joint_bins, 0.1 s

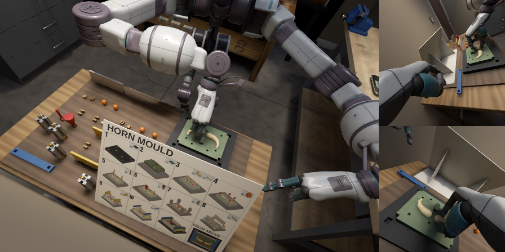R joints 130 30 -91 117 -126 95 -82, 716 8 877, 3 -1 -100, 98 -22 3, 6, tips 22 40 153, 24 77 155, 9 55 79. L joints 119 40 -61 55 110 -85 -60, 929 302 954, 3 -14 -99, -26 95 -14, 0, tips 44 -96 117, 40 -136 150, 8 -50 80. Torso joints 271. Base. Camera 1135 -41 1494, -57 1 -82, -16 98 13

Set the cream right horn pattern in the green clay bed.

128 128 128 128 128 128 128 0 127 122 130 127 133 130 128 128 128 128 128 128 128 128 128 128 0 128 128 128 128 128 128 128 128 128 128 128 128 128
